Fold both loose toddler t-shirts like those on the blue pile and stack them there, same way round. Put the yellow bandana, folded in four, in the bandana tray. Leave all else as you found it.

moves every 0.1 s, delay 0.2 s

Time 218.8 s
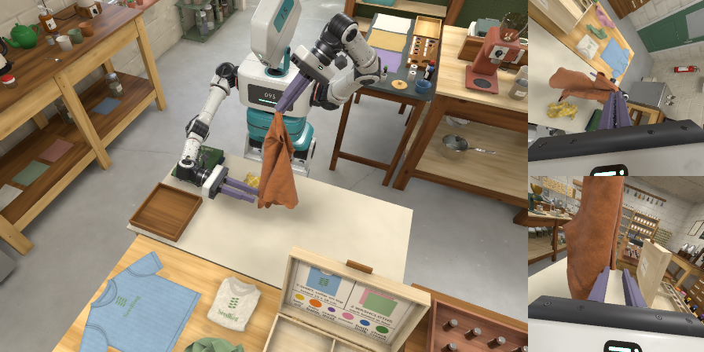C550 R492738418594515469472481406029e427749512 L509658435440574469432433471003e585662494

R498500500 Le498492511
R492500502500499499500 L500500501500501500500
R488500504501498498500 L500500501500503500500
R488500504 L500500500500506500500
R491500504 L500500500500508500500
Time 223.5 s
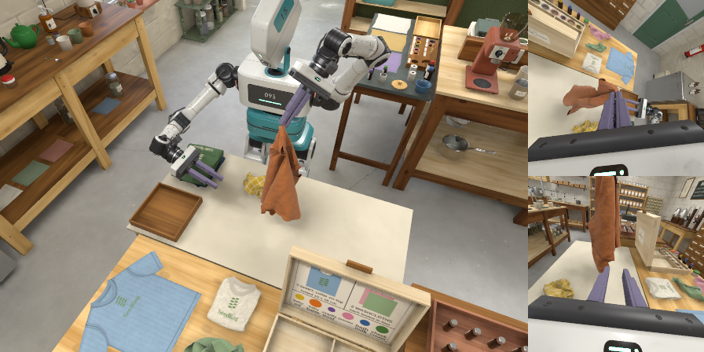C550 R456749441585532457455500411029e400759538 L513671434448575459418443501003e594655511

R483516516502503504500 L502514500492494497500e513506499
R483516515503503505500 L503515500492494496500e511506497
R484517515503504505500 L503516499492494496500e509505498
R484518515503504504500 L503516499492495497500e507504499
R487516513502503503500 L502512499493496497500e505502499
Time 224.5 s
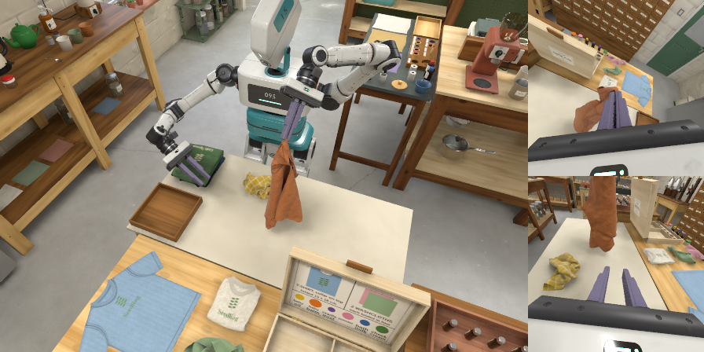C550 R440765455573547451444500417029e391760559 L515686433466564431412453499003e604659511

hold
hold
hold
hold
hold
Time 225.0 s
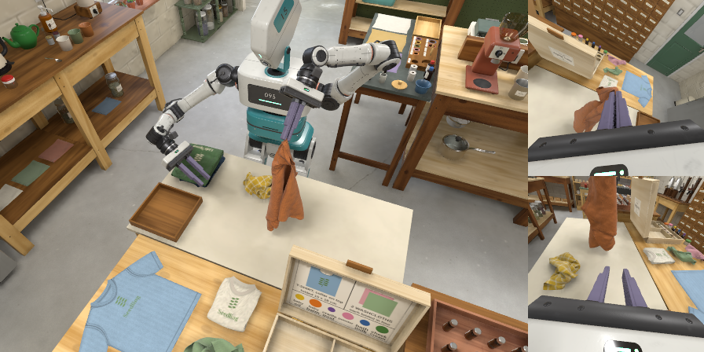C550 R440765455573547451444500417029e391760559 L515685433466564431412453499003e604659511

hold
hold
hold
hold
hold
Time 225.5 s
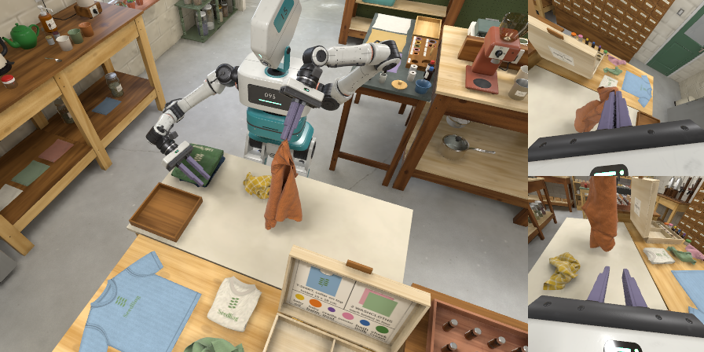C550 R440765455573547451444500417029e391760559 L515685433466564431412453499003e604659512

hold
hold
hold
hold
hold
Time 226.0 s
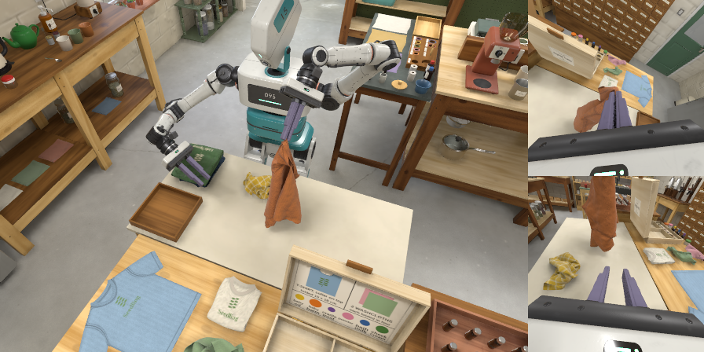C550 R440764455573547451444500417029e391760559 L515685433466564431412453499003e604659512

hold
hold
hold
Le502505490
Le505513479
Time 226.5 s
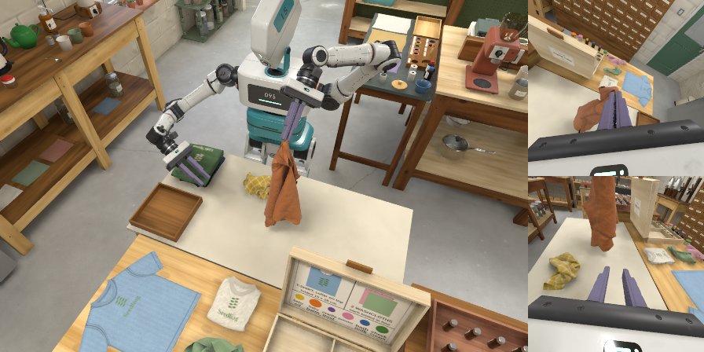C550 R440765455573547451444500417029e391760559 L515685433466564431412453499003e604659512

Le505517474
Le503518473
L500500500e501518474
Le499519475
Le497519475
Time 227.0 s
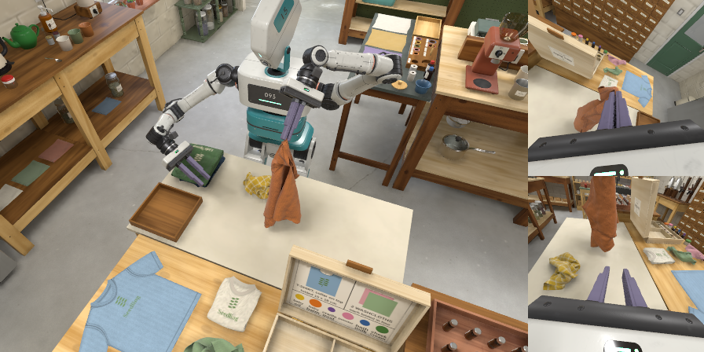C550 R440764455573547451444500417029e391760559 L515685433466564431412453499003e606665501

Le496518476
Le494518477
Le492519478
R500500500 Le490519479
Le489519480
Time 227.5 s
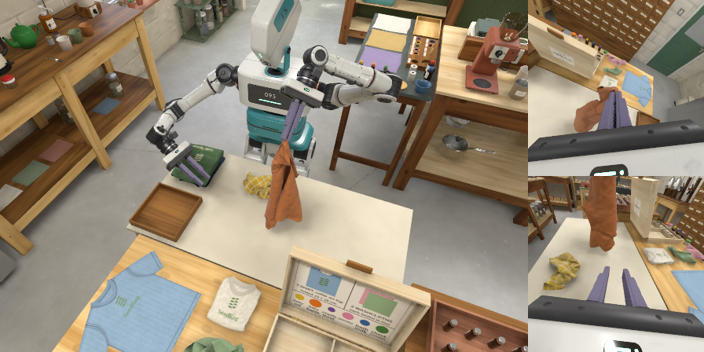C550 R440765455573547451444500417029e391760559 L515686433466564431412453499003e604676488

Le487519480
Le485519481
Le483520481
Le481520482
Le480519484
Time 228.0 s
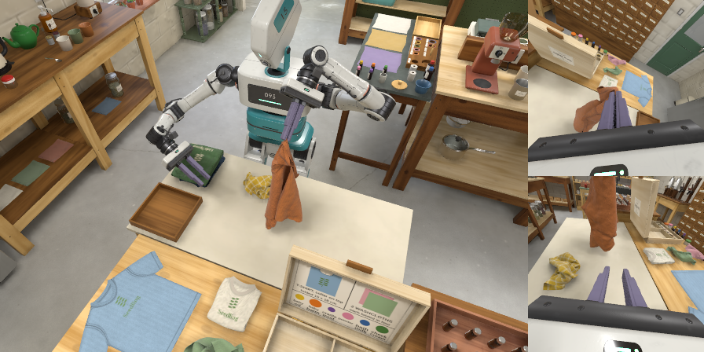C550 R440764455573547451444500417029e391760559 L515686433466564431412453499003e598686477

Le478519485
Le476519486
Le482513491
hold
hold
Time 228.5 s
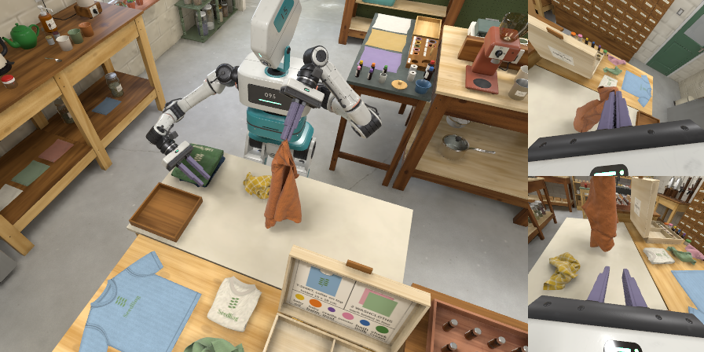C550 R440764455573547451444500417029e391760559 L515686433466564431412453499003e587698468

hold
L500500500499502498500
L500500500498504497500e507496503
L500500499497507495500e512494505
L500500499497510493500e514493506
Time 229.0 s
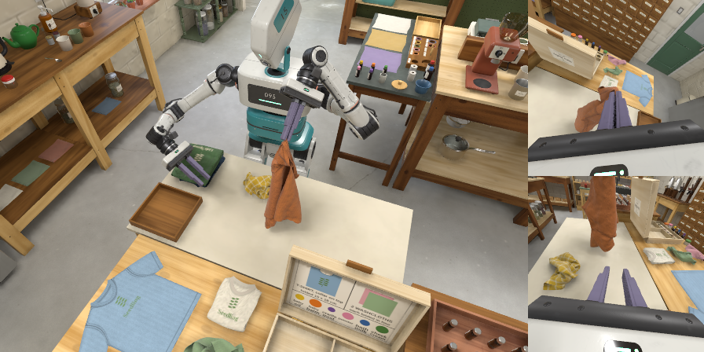C550 R440764455573547451444500417029e391760559 L515686433466564431411455501003e586699467

L500500499497510493500e514493506
L501500500496510493500e514495506
L501500500496510493500e513494507
L500501499496510493500e512493507
L500500499496510493500e511493507
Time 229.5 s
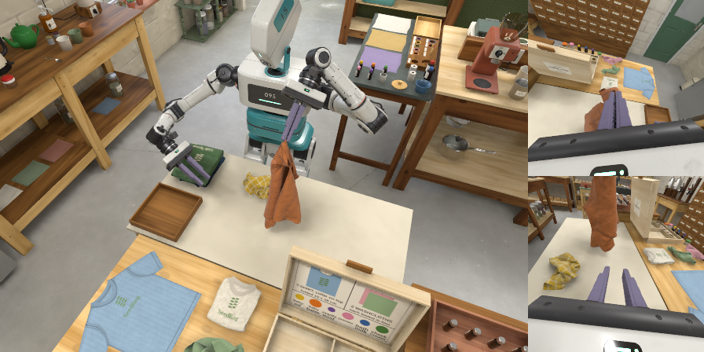C550 R440764455573547451444500417029e391760559 L515686433463564433408466518003e592695470

L500500500496510493500
L500500500497510493500
L500501499497510492500
L501501499496510492500
L501500499496510493500
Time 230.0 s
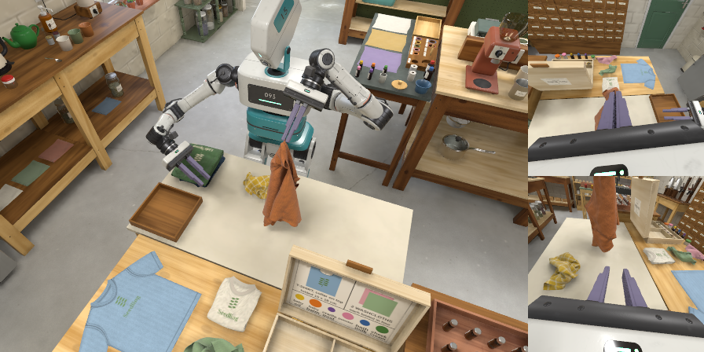C550 R440764455573547451444500417029e391760559 L515686433459566437410482539003e597693473

L500500499496510493500
L500501500496510493500
L500501500496510493500
L501500499496510493500
L500500499496510492500
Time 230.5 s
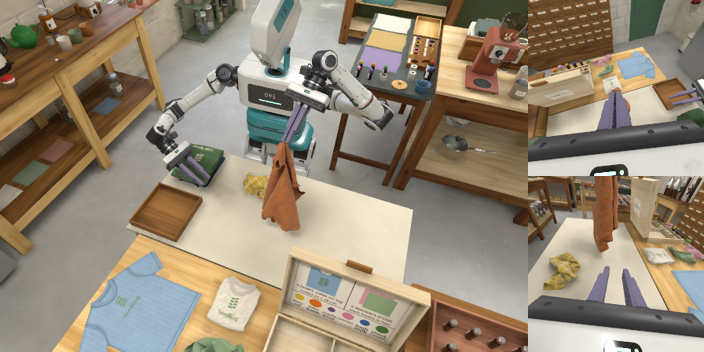C550 R440764455573547451444500417029e391760559 L515686432457567440417498556003e598694473

L500501500497509493500
L500501500497507494500
L501500499498505496500
L500500500499503498500
hold
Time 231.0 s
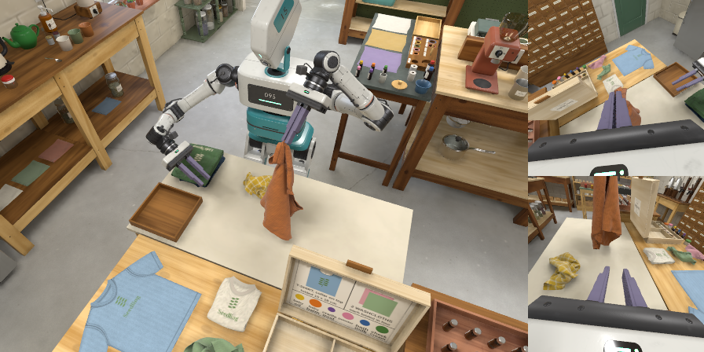C550 R440764455573547451444500417029e391760559 L515687432456569443428511569003e598694473

L500500500
hold
hold
hold
hold
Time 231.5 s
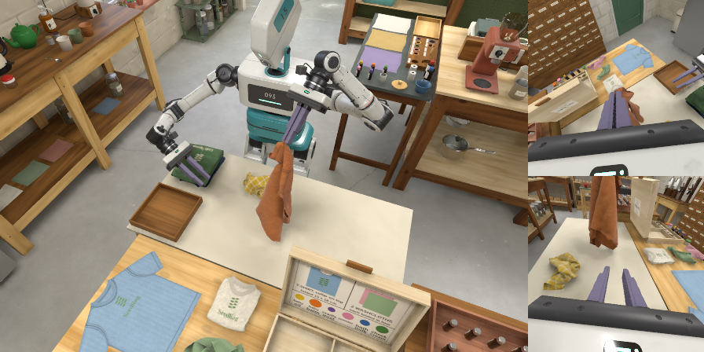C550 R440764455573547451444500417029e391760559 L516687432456569443429512570003e598694473

hold
hold
hold
hold
hold
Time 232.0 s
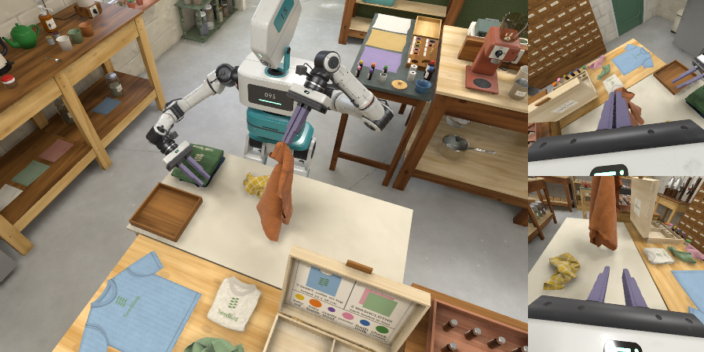C550 R440764455573547451444500417029e391760559 L516687432456569443429512570003e598694473

hold
hold
hold
hold
hold
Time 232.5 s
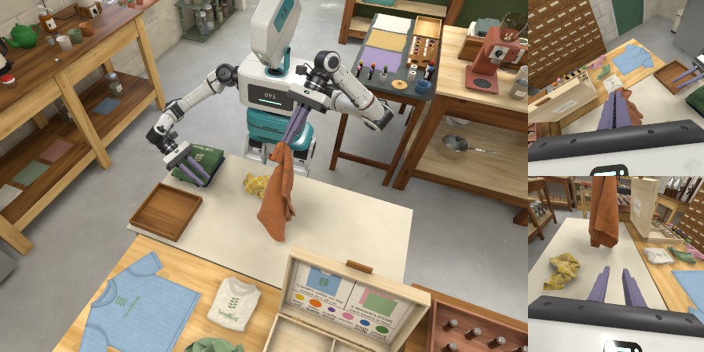C550 R440764455573547451444500417029e391760559 L516687432456569443429512570003e598694473

hold
hold
hold
hold
hold
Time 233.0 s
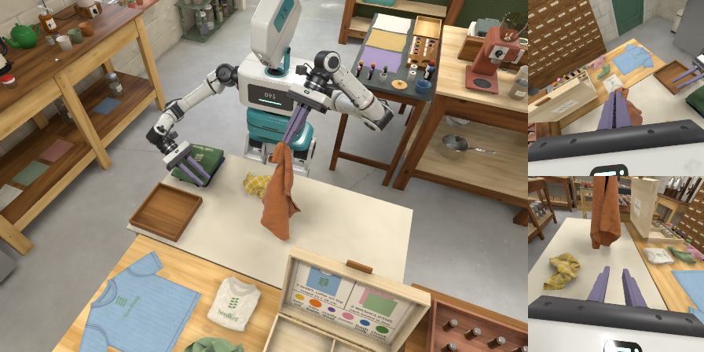C550 R440764455573547451444500417029e391760559 L516687432456569443429512570003e598694473

hold
hold
hold
hold
hold
hold
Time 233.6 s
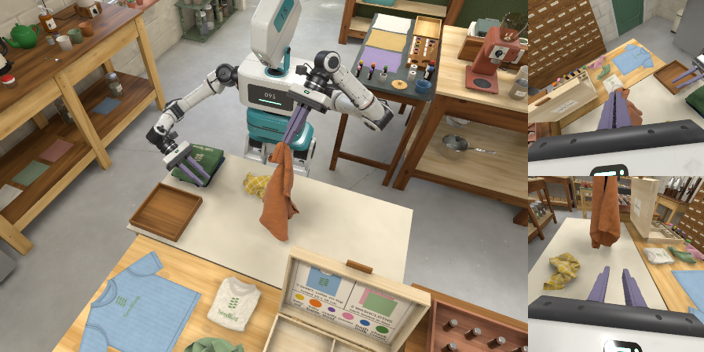C550 R440764455573547451444500417029e391760559 L516687432456569443429512570003e598694473

hold
hold
hold
hold
hold
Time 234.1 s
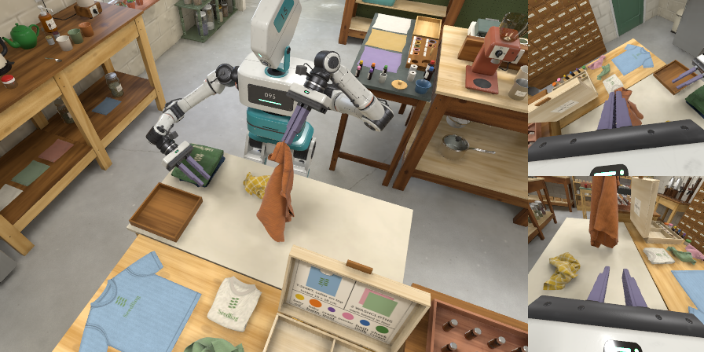C550 R440764455573547451444500417029e391760559 L516687432456569443429512570003e598694473

hold
hold
hold
L497505501
L494510502
L489516504
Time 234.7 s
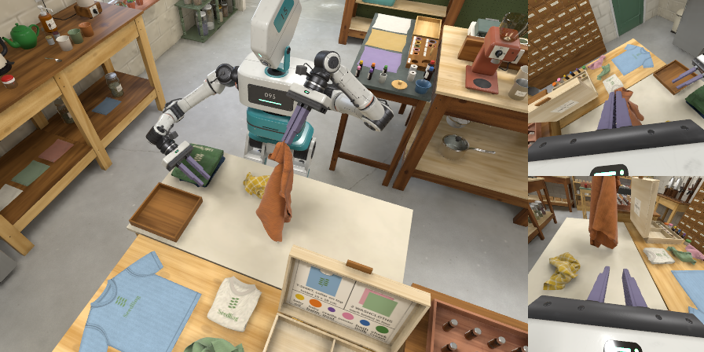C550 R440764455573547451444500417029e391760559 L516687432456569443429512570003e598694473

L485518506
L481519506
L480518507
L479517507
L479516507
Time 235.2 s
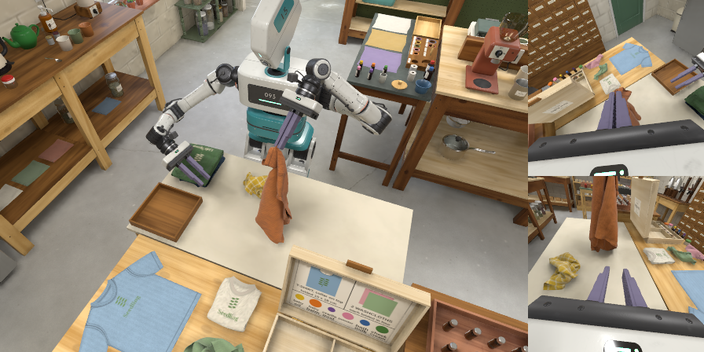C550 R440764455573547451444500417029e391760559 L509695434456569443429512570003e596697471

L478514507
L477513508500501500500
L477512508
L477511508
L481509507
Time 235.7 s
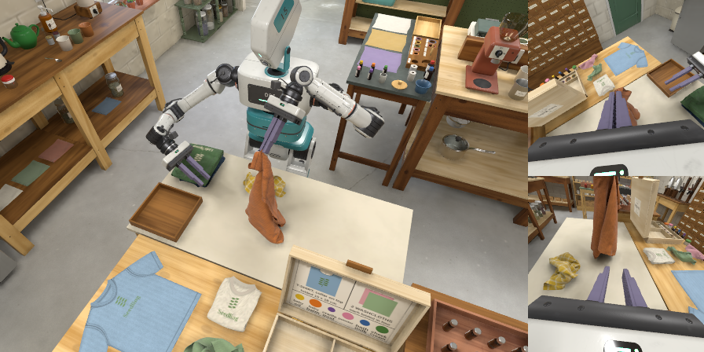C550 R440764455573547451444500417029e391760559 L497704438456569443430512570003e589698468

L487506505
L494503502
L498501500
L500500500
hold
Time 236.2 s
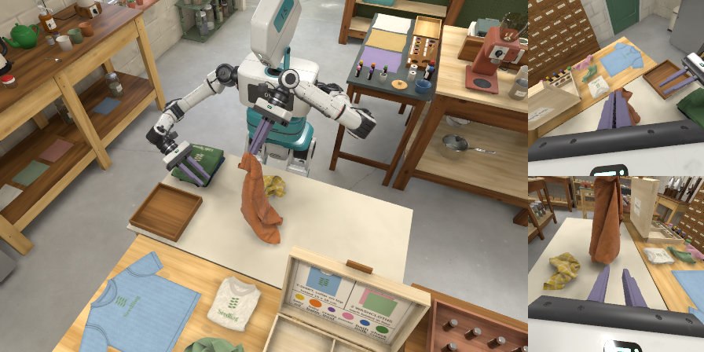C550 R440764455573547451444500417029e391760559 L488708441456569443430512570003e582698467

hold
hold
hold
hold
hold
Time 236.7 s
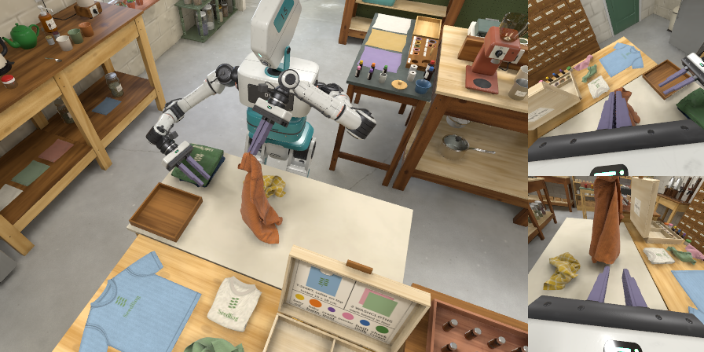C550 R440764455573547451444500417029e391760559 L488708441455569443430512570003e582698467

hold
hold
hold
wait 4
R503501501502503501522
R507502502503507503500
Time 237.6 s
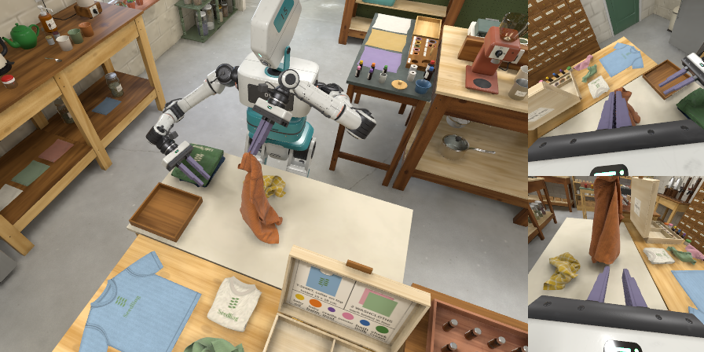C550 R440764455573547451444500417029e391760559 L488708441455569443430512570003e583698467

R512503504504510504500
R515503506506513505500
R517504506507514505500
R517504505506514505500
R517504505506514505500
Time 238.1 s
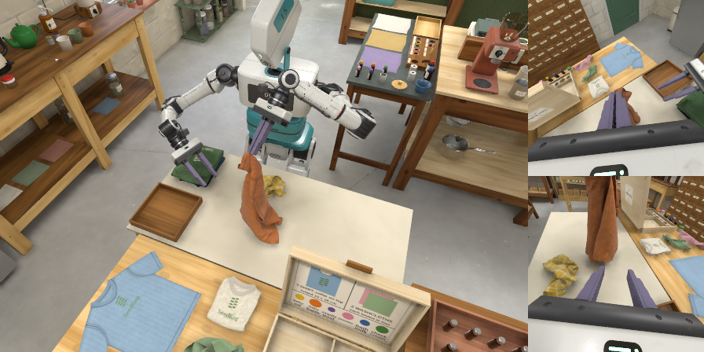C550 R446766457560556443431502428051e389758562 L488708441455569443430512570003e583698467

R516504505506514505500
R516505505507514505500
R517505504507514505500
R518505504505515504500
R520505504503516502500
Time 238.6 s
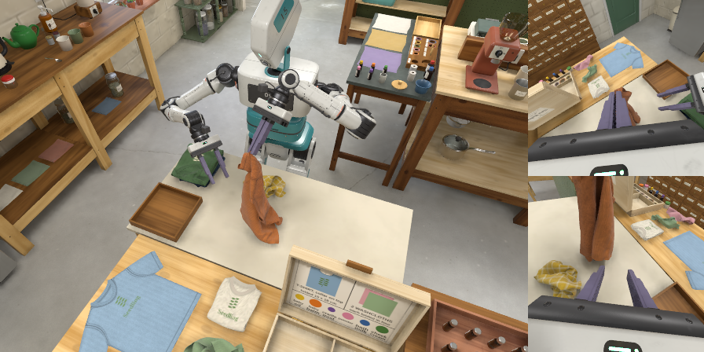C550 R455768460538568437414501449051e389756558 L488708441456569443430512570003e582698467

R522506505503516500500
R523506504502516500500
R523506504502516500500
R522507503502516500500
R520507500502516500500e528499466
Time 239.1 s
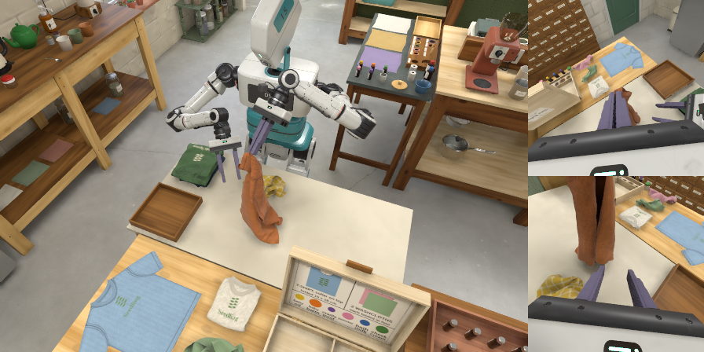C550 R467771463516572433403500477051e398759542 L488708441456569443430512570003e582698467

R518507498501516501500e526492467 Le501497501
R519507495497515501500e525491471
R520508492493514501500e525492475
R519508491492514501500e526493477
R517508491491513501500e526493480
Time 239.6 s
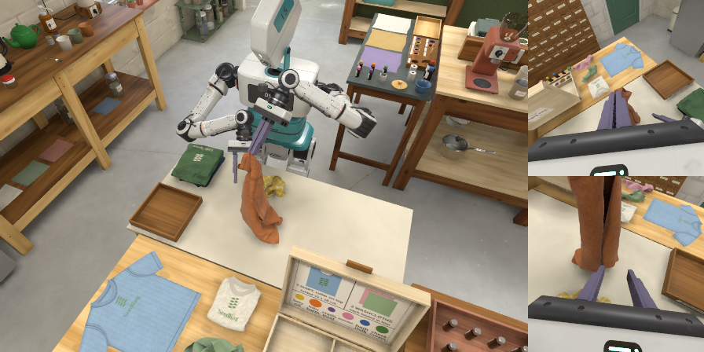C550 R478775462495571430400499506051e413759525 L488708441455569443430512570003e583698467

R513507493493510500500e520491484
R508505496495507500500e513490488
R503502498497504500500e507493493
hold
R500500500
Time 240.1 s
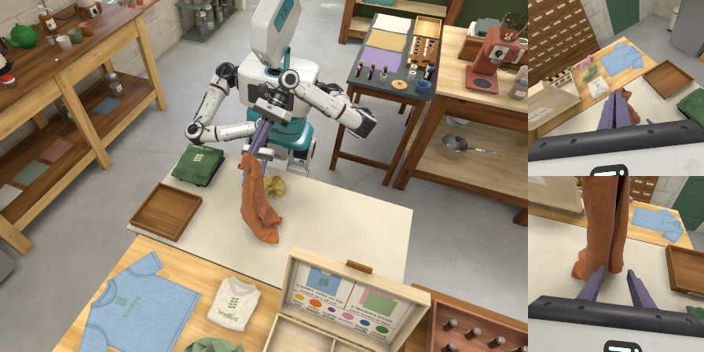C550 R485779458480562424403500525051e425754515 L488708441455569443430512570003e583698467

hold
hold
R499503499500500500496
R498506497e496494499
R497509495e494488498
R496511494e493487498
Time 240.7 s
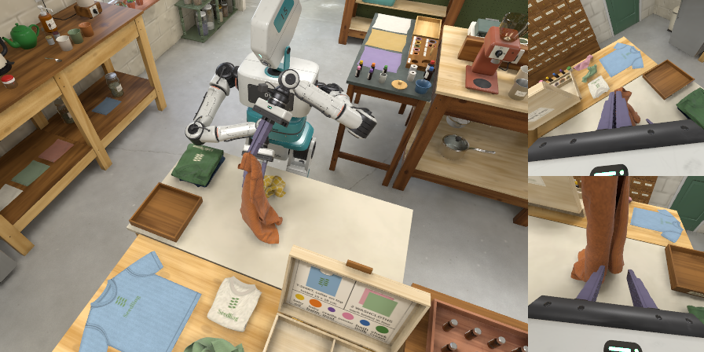C550 R485780458480561424403500526051e425754515 L488708441455569443430512570003e583698467

R496511493501500500496e493487498
R497511492e495486497
R497510491e496485497
R497509490e496486497
R498508489e498485496
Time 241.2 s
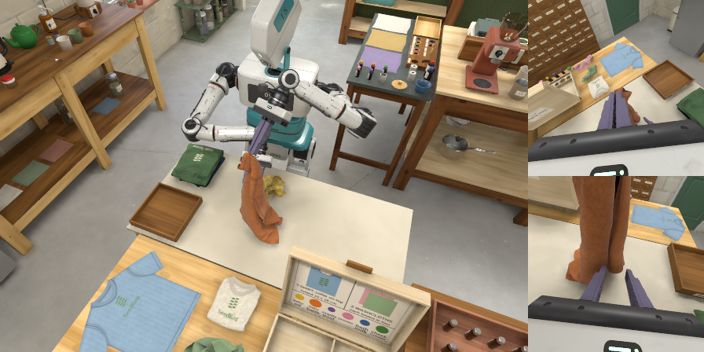C550 R483785454479562424404500526043e422747513 L488708441455569443430512570003e583698467

R499507489e500484495
R500505490e500486496
R500503493e501490497
R501501496
hold
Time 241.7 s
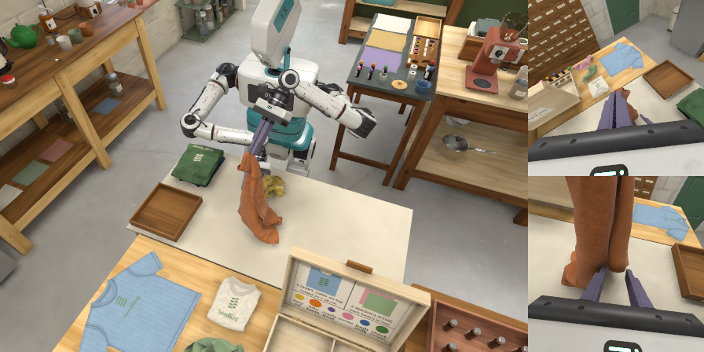C550 R482789448479562424404500526043e422739511 L488708441455569443430512570003e583698467

R500500500
hold
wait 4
R500501499500500500496e500496499
R500502498e501493498
R500501496e500491498
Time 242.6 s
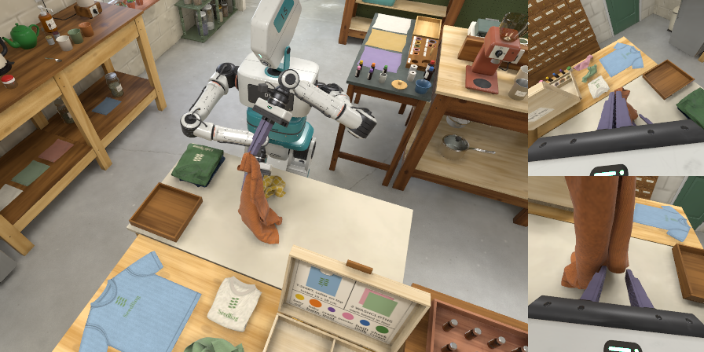C550 R482789447479562424403500526043e422738510 L488708441455569443430512570003e583698467

R500501495e501492498
R499501495e500495499
R499501494500500500496e501497499
R499501494
R499500494500500500496
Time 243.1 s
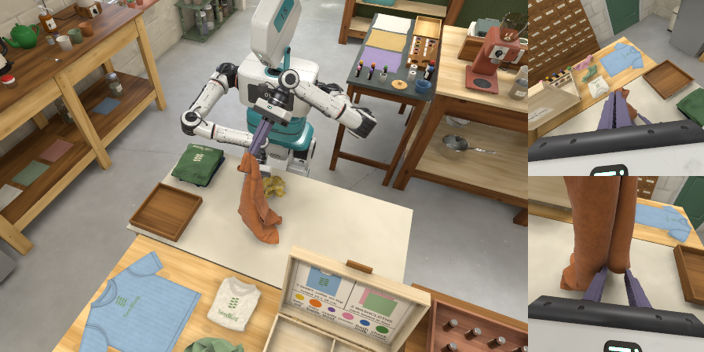C550 R482790445479562424403500526035e423734509 L488708441455569443430512570003e583698467

R499500495
R499500497
R500500499
hold
hold
